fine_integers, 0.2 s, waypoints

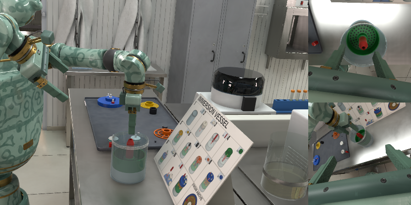R 419 -227 1241, 48 59 -65, 44 -80 -40, 110. L 550 -5 1058, 2 1 -100, 29 -96 -1, 62. Base. Camera 900 -1082 1522, -24 92 -31, 96 28 9
41899,-22714,124062,-24117,-4036,-8399,11000,54955,-510,105771,-30998,-4526,-271,6204,0,0,0

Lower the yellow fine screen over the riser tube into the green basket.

41913,-22629,124068,-24127,-4042,-8403,11000,54116,3505,106516,-30866,-4645,-636,6204,-3,-4,0
